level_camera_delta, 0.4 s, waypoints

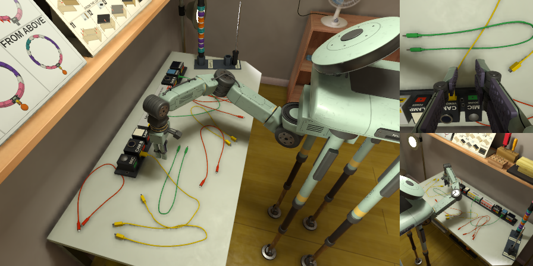R -157 825 658, -2 100 0, -28 -1 -96, 28. Base. Camera 984, 0 73 68, 100 1 0

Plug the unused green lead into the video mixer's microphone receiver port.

R524508571499575500502 B500500500
